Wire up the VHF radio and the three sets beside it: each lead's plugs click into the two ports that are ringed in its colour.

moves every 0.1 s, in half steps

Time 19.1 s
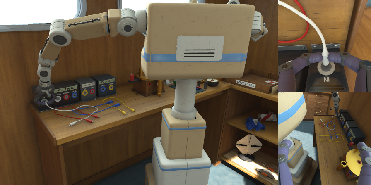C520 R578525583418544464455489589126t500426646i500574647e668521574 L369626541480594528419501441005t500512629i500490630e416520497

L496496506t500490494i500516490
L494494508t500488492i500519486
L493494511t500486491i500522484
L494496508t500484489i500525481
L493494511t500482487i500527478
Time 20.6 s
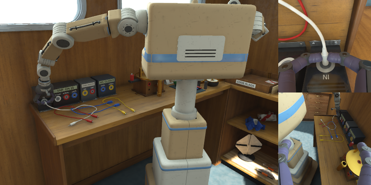C520 R578525583418544464455489589126t500426646i500574647e667521574 L367626543480594527420500441005t500512628i500490629e417524500

L499494504t500501500i500500501
L503496501t500503500i500497500
Lt500504500i500495500
Lt500506501i500493500
Lt500505502
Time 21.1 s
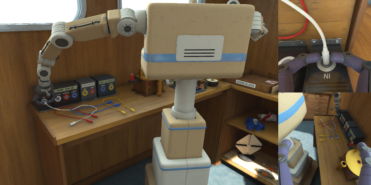C520 R578525584418544464455489589126t500426646i500574647e668521574 L366626544480594528419501441017t500518629i500484630e416523500

Lt500502502i500497501
Lt500499501
hold
hold
hold
L505492496
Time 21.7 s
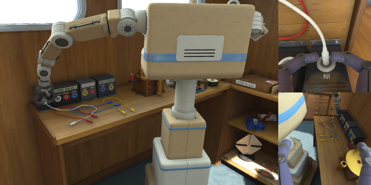C520 R578525583418544464455489589126t500426646i500574647e668521574 L367626544480594528420501441019t500518630i500482631e416523499

L506486494
L509478489
L513472483t500505500i500495500
L523464473500502500500
L533458466500504500500
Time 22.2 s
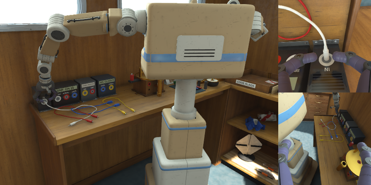C520 R578525583418544464455489589126t500426646i500574647e668521574 L370620539480594528419500441027t500522630i500479631e415515494

L544458466500508500500
L551462477502514499500
L558466497504522501500
L558474516505530503500
L562480528505536503500
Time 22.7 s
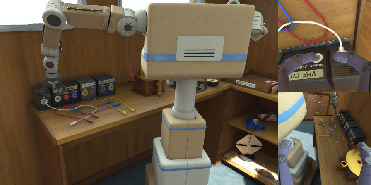C520 R578525583418544464455489589126t500426646i500574647e668521574 L384611539484593534409500458029t500523630i500477631e416501488

L563482536504538501500
L561484537504536501500
L563488536506538500500
L565490535506538500500
L565492537506538500500
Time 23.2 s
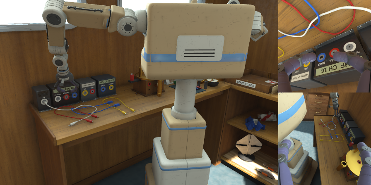C520 R578525583418544464455489589126t500426646i500574647e668521574 L401609549496591541400500491029t500523630i500477631e416499487

L565496535506538500500
L566498535506538500500
L566498533506536500500
L563500532506536498500
L565504531506538498500
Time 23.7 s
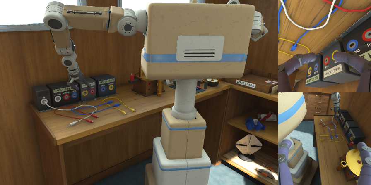C520 R578525583418544464455489589126t500426646i500574647e668521574 L419609559512589544404500526029t500523630i500477631e416503490

L565506531506538498500
L567508530506536498500
L565510529506536498500
L566512527503538497500
L566516527503538497500
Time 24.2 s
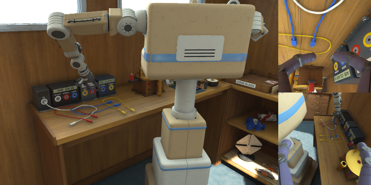C520 R578525583418544464455489589126t500426646i500574647e668521574 L437613567529586541419500558029t500523630i500477631e415513495

L564520527505536496500
L561522526505534496500
L556530521503528497500
L544538519502520499500
L532542513502512499500e514542535
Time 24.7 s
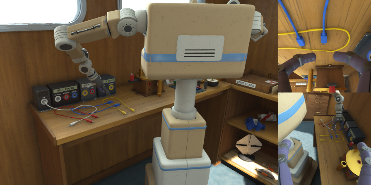C520 R578525583418544464455489589126t500426646i500574647e668521574 L451622573541584535436500577029t500523630i500477631e418527503

L522540508500506500500
L512530504
L507518502
L504508501
hold
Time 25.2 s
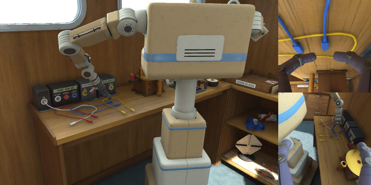C520 R578525583418544464455489589126t500426646i500574647e668521574 L453628575542584534437500578029t500523630i500477631e420533508

hold
hold
L503504501
L508512504500502500500
L511522507
L513530506
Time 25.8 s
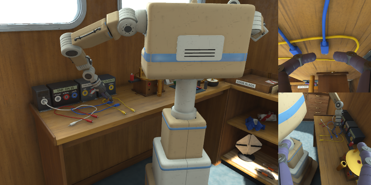C520 R578525583418544464455489589126t500426646i500574647e668521574 L455632576543584533438500579029t500523630i500477631e421536510

L509528503
L504522501503502501500
L502514499
L502506499
L501502497
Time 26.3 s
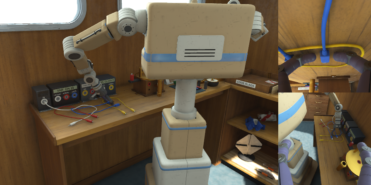C520 R578525583418544464455489589126t500426646i500574647e668521574 L456637577543584534439499579029t500523630i500477630e424540512

hold
hold
Lt500495500i500504500
hold
Lt500495500
Li500504501
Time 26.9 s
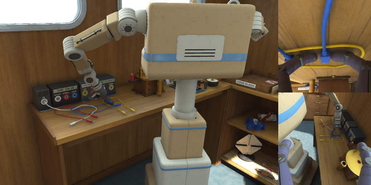C520 R578525583418544464455489589126t500426646i500574647e668521574 L456637577543584534439499579021t500518629i500480630e424540512

Li500504501
Lt500498501i500504501
Lt500498501i500504501
Lt500497501i500504501
Lt500497500i500502500
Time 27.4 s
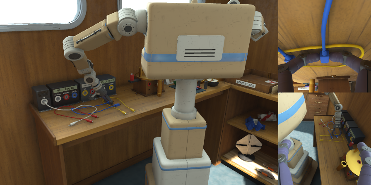C520 R578525583418544464455489589126t500426646i500574647e668521574 L455637577542584534439499579013t500515630i500485630e424540512

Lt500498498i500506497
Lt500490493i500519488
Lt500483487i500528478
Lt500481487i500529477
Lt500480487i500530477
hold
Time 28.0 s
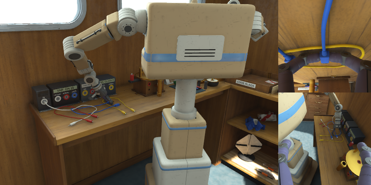C520 R578525583418544464455489589126t500426646i500574647e668521574 L456637577543584534439499579011t500514629i500487629e424540512

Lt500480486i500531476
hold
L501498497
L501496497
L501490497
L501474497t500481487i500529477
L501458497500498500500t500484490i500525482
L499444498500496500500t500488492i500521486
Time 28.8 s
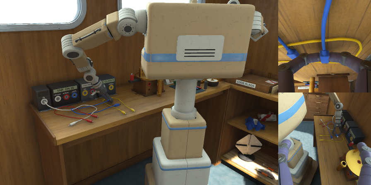C520 R578525583418544464455489589126t500426646i500574647e668521574 L455633577542584534438499579010t500514629i500487630e422537510

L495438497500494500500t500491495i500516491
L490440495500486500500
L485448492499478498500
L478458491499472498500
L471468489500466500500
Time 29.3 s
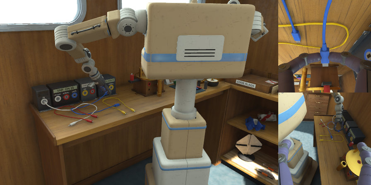C520 R578525583418544464455489589126t500426646i500574647e668521574 L451619576536584540426500568010t500514630i500487630e418526503

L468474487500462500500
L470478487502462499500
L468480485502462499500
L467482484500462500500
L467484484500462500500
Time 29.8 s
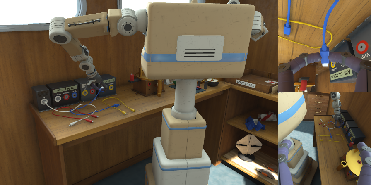C520 R578525583418544464455489589126t500426646i500574647e668521574 L442614573521584550408500538010t500514630i500487630e416517496

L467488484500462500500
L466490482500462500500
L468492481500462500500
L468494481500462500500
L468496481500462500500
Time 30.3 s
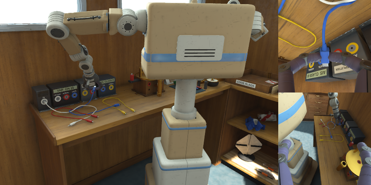C520 R578525583418544464455489589126t500426646i500574647e668521574 L432612568502584554400501503010t500514630i500487630e415512494

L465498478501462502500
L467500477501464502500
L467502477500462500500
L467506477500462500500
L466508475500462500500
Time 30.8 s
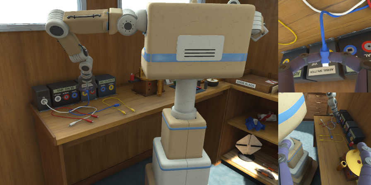C520 R578525583418544464455489589126t500426646i500574647e668521574 L422613563483584551405501468010t500514630i500487630e415511493

L468510475500462500500
L470514479500466500500
L470518487501470502500
L470524499501476502500
L472526511500484500500
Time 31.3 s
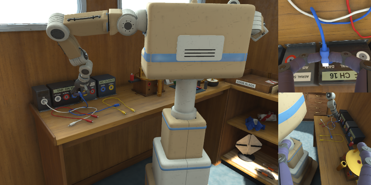C520 R578525583418544464455489589126t500426646i500574647e668521574 L413618559469584545419501442010t500514630i500487630e415515494

L475528519498492501500
L480524522
L487518517
L493510511
L497502505
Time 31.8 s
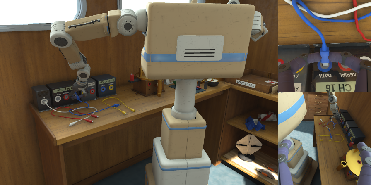C520 R578525583418544464455489589126t500426646i500574647e668521574 L408625564467584543421500439010t500514630i500487630e416523497

hold
hold
L500496500494500496500
L497496505488500489500
L493496511480500484500
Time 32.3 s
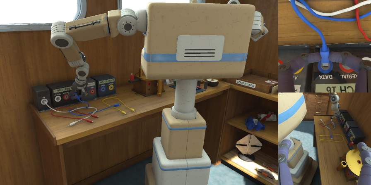C520 R578525583418544464455489589126t500426646i500574647e668521574 L407625565472588537421501439010t500514630i500487630e417523498

L490496514473502482500
L492496513475502481500t500488493i500519488
L493494511480500485500t500490494i500517489
L493494511489500491500t500491494i500516490
L494496508495500497500
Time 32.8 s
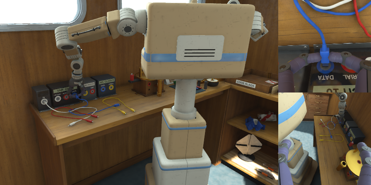C520 R578525583418544464455489589126t500426646i500574647e668521574 L405625569484596522420501440010t500514629i500487630e418527506

L496496506
L496496506t500491495
L496496508
L494496508t500490494i500517489
L492496509t500487492i500520486
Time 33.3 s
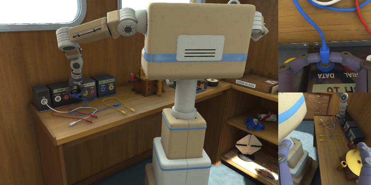C520 R578525583418544464455489589126t500426646i500574647e668521574 L404625570484596521420500440011t500514629i500487630e419529508

L491496511t500485491i500523484
L491498511t500483489i500526481
L489496512t500481487i500528478
L488496515t500480485i500530474
L487496517i500531475
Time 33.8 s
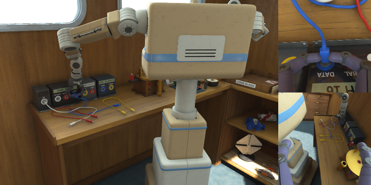C520 R579525583418544464455489589126t500426646i500574647e667521574 L403625571484597520420500440011t500514629i500487630e419530510

L487496519
L487496517
hold
hold
hold
hold
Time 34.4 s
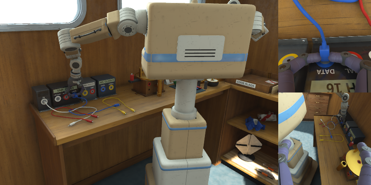C520 R578525583418544464455489589126t500426646i500574647e667521574 L402625573484596521420500440010t500514629i500487630e420530511

L497496505t500484489i500525483
L499496503t500494497i500510496
L500496500t500501500i500499500
L501498497t500503500i500497500
Lt500505500i500495500
hold
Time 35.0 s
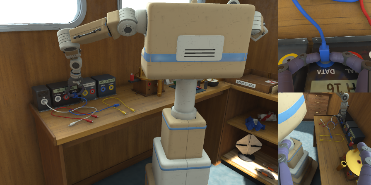C520 R578525583418544464455489589126t500426646i500574647e668521574 L402625573484596522420500440016t500517630i500484630e419530510

L504496494
L508496491
L511496488i500499500
L511498484
L515500482
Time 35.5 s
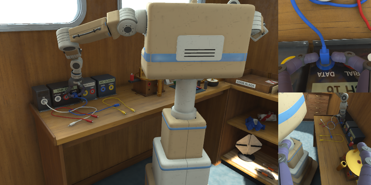C520 R578525583418544464455489589126t500426646i500574647e668521574 L403625571484596522420500440022t500520629i500482630e419529508

L515500482500498500500
L510498486
L508498491
hold
L503496497
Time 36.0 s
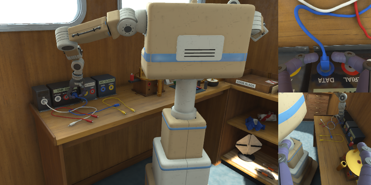C520 R578525583418544464455489589126t500426646i500574647e668521574 L405626568484596521421500439022t500520629i500481630e418528506

Lt500495500i500505500
hold
hold
Lt500497500i500505500
hold
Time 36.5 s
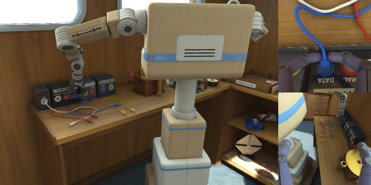C520 R578525583418544464455489589126t500426646i500574647e668521574 L405626568484596521421500439011t500514630i500487631e418528506

Lt500497500i500500501
Lt500498499i500506497
Lt500490493i500519488
Lt500483487i500529477
Lt500480484i500532472
Lt500480485i500531474
Lt500483488i500528479
Lt500486491i500524484
Lt500490494i500519489
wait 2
L500498500
hold
